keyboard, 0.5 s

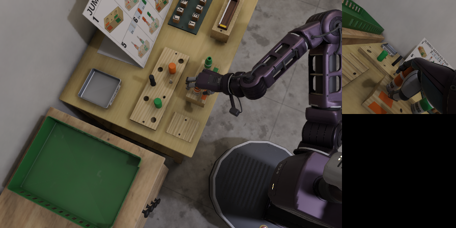R 61 839 292, -31 95 11, -89 -32 31, 46, tips 12 10 105, 20 68 105, 5 69 105, -9 33 55, -18 33 50. Base. Camera 920, -3 97 24, 100 3 0

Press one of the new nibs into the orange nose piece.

> d1 f8 index -1 0 0 middle 1 0 0
